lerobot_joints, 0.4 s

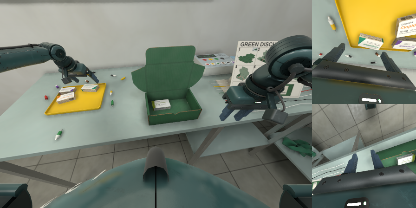R joints 103 70 -89 135 -82 94 -115, 333 -253 147, 10 0 -100, 1 100 0, 40. L joints 105 50 -119 68 100 -54 13, 636 395 89, 42 -3 -91, 5 100 -1, 108. Torso joints 361. Base. Head 0 46. Camera 110 0 440, 70 0 -72, 0 -100 0
{"right_j1.pos": 103.2, "right_j2.pos": 70.2, "right_j3.pos": -88.6, "right_j4.pos": 134.5, "right_j5.pos": -82.1, "right_j6.pos": 94.5, "right_j7.pos": -114.9, "right_grip.pos": 36, "left_j1.pos": 105.3, "left_j2.pos": 49.7, "left_j3.pos": -118.6, "left_j4.pos": 68.0, "left_j5.pos": 100.4, "left_j6.pos": -54.2, "left_j7.pos": 13.5, "left_grip.pos": 98, "t1.pos": 360.9, "forward.pos": 0.0, "left.pos": 0.0, "turn_left.pos": 0.0, "pan.pos": -0.1, "tilt.pos": 45.9}

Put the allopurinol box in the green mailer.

{"right_j1.pos": 103.2, "right_j2.pos": 70.1, "right_j3.pos": -88.6, "right_j4.pos": 134.5, "right_j5.pos": -82.1, "right_j6.pos": 94.5, "right_j7.pos": -114.9, "right_grip.pos": 36, "left_j1.pos": 101.6, "left_j2.pos": 47.5, "left_j3.pos": -115.8, "left_j4.pos": 58.6, "left_j5.pos": 103.8, "left_j6.pos": -54.1, "left_j7.pos": 5.0, "left_grip.pos": 98, "t1.pos": 360.9, "forward.pos": 0.0, "left.pos": -0.2, "turn_left.pos": 0.0, "pan.pos": 0.0, "tilt.pos": 45.9}
